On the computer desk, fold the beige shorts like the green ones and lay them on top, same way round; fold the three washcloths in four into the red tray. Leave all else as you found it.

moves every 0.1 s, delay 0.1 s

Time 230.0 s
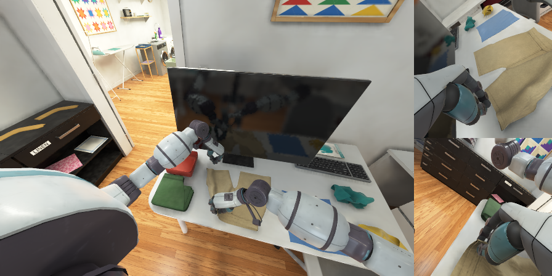C544 R518685308485599503403485518000t523552651i530573654m505570654e638613235 L514672378485599504402485509000t522441649i534434654m506436652e418638309 E525543

R514490497501501505500e512491486 L528481493500501505500
R515490498501500505500 L529481494501501504500
R515491496500500504500 L530484494501501504500
R515493496500500504500 L531486493500501504500t503481491i495517492m500505498
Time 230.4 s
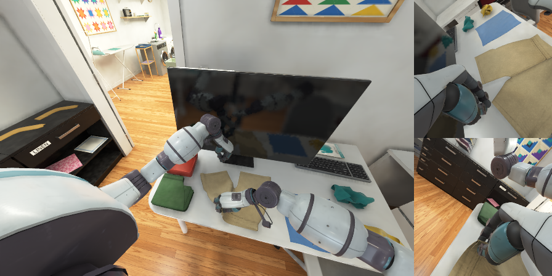C544 R523681307479598505404478518000t522552651i529573654m505570654e642610229 L525664375479598505403478510000t522441649i534434654m507435652e428637315 E525543

R516493496501501505500 L532488493501501505500t502488494i496512494m499502499
R517494497501501505500 L532490493501501505500t501495497i496508497m499500500
R517496496500500504500 L533492493501501504500t500502500i498504499m499498501
R516496496500500504500 L534493492500500504500t500508502i499499500m499495502
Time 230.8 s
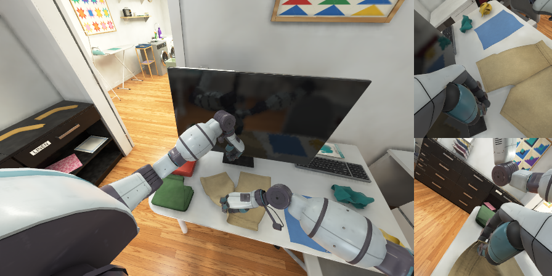C544 R529678306473596506406472519000t522552651i529573654m505570654e646608222 L537659372472596506405472511000t521442649i532433654m506435652e440635320 E525543

R516497497501500505500 L533496492500501504500t500508502i500499500
R517499496501501505500 L533498493501501504500
R516500496501501504500 L532500493501501504500t500507502i500500501m500502501
R515500497501500503500 L530501493501501503500t500504502i500502501m501504501
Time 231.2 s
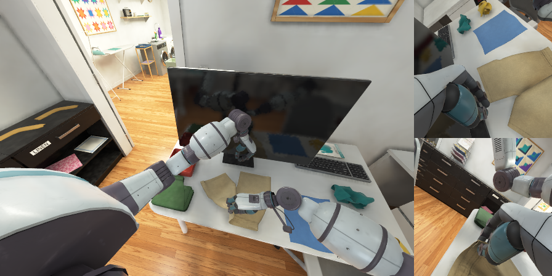C544 R536677304467594508408466519000t522552651i529573654m505570654e648608214 L551658369467594507407466512000t520450651i531432654m505430654e454633323 E525543

R512501498500500503500 L524502495501501503500
R509501498500500503500 L518502496t501499501i499503500m501503500
L510501498500500501500t501497500
Lt501497500
